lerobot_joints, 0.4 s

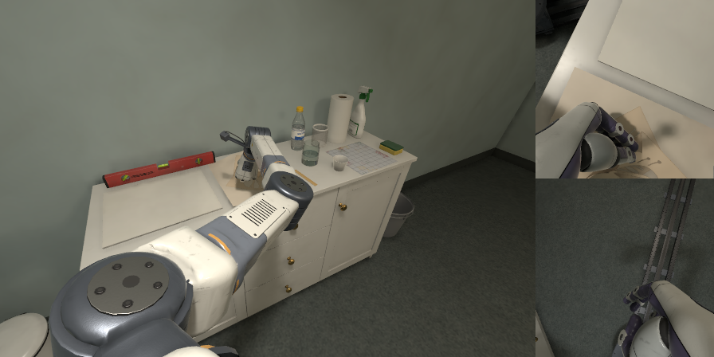R joints 89 68 -80 120 91 -82 127, 476 -219 297, 0 72 -70, 35 -66 -67, 36, tips 21 44 80, 21 98 126, 4 93 125, -10 40 66, -22 39 60. L joints 71 19 80 50 -78 -68 164, 515 765 165, 37 75 -55, 55 30 78, 0, tips 14 -40 126, 25 -48 125, 4 -50 120, -10 -40 65, -21 -39 58. Torso joints 665. Base. Head 52 35. Camera 104 69 684, 50 65 -57, 79 -62 0
{"right_j1.pos": 88.9, "right_j2.pos": 67.9, "right_j3.pos": -80.3, "right_j4.pos": 119.9, "right_j5.pos": 90.7, "right_j6.pos": -82.2, "right_j7.pos": 127.0, "right_grip.pos": 38, "right_thumb_x.pos": 21.2, "right_thumb_y.pos": 44.3, "right_thumb_z.pos": 80.2, "right_index_x.pos": 21.0, "right_index_y.pos": 98.0, "right_index_z.pos": 125.9, "right_middle_x.pos": 4.2, "right_middle_y.pos": 92.9, "right_middle_z.pos": 125.2, "right_ring_x.pos": -9.9, "right_ring_y.pos": 40.4, "right_ring_z.pos": 66.3, "right_little_x.pos": -22.1, "right_little_y.pos": 38.9, "right_little_z.pos": 59.5, "left_j1.pos": 71.2, "left_j2.pos": 19.0, "left_j3.pos": 80.5, "left_j4.pos": 49.8, "left_j5.pos": -78.1, "left_j6.pos": -68.4, "left_j7.pos": 163.9, "left_grip.pos": 0, "left_thumb_x.pos": 14.3, "left_thumb_y.pos": -40.4, "left_thumb_z.pos": 126.2, "left_index_x.pos": 24.9, "left_index_y.pos": -48.5, "left_index_z.pos": 125.2, "left_middle_x.pos": 4.0, "left_middle_y.pos": -50.4, "left_middle_z.pos": 120.3, "left_ring_x.pos": -9.7, "left_ring_y.pos": -40.4, "left_ring_z.pos": 64.8, "left_little_x.pos": -21.4, "left_little_y.pos": -39.2, "left_little_z.pos": 58.1, "t1.pos": 664.8, "forward.pos": 0.0, "left.pos": 0.0, "turn_left.pos": 0.0, "pan.pos": 52.0, "tilt.pos": 35.0}

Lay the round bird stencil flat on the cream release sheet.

{"right_j1.pos": 88.9, "right_j2.pos": 67.9, "right_j3.pos": -80.3, "right_j4.pos": 119.9, "right_j5.pos": 90.7, "right_j6.pos": -82.2, "right_j7.pos": 127.0, "right_grip.pos": 38, "right_thumb_x.pos": 21.4, "right_thumb_y.pos": 43.9, "right_thumb_z.pos": 80.7, "right_index_x.pos": 20.4, "right_index_y.pos": 97.8, "right_index_z.pos": 125.9, "right_middle_x.pos": 4.2, "right_middle_y.pos": 92.7, "right_middle_z.pos": 125.2, "right_ring_x.pos": -9.9, "right_ring_y.pos": 40.2, "right_ring_z.pos": 66.9, "right_little_x.pos": -21.8, "right_little_y.pos": 38.6, "right_little_z.pos": 59.7, "left_j1.pos": 69.6, "left_j2.pos": 20.3, "left_j3.pos": 80.1, "left_j4.pos": 45.3, "left_j5.pos": -80.4, "left_j6.pos": -72.0, "left_j7.pos": 165.6, "left_grip.pos": 0, "left_thumb_x.pos": 15.5, "left_thumb_y.pos": -49.3, "left_thumb_z.pos": 123.5, "left_index_x.pos": 22.9, "left_index_y.pos": -45.4, "left_index_z.pos": 124.1, "left_middle_x.pos": 4.7, "left_middle_y.pos": -47.0, "left_middle_z.pos": 118.2, "left_ring_x.pos": -9.8, "left_ring_y.pos": -40.4, "left_ring_z.pos": 65.0, "left_little_x.pos": -20.7, "left_little_y.pos": -39.3, "left_little_z.pos": 57.4, "t1.pos": 664.8, "forward.pos": 0.1, "left.pos": -0.1, "turn_left.pos": 0.0, "pan.pos": 52.0, "tilt.pos": 35.0}
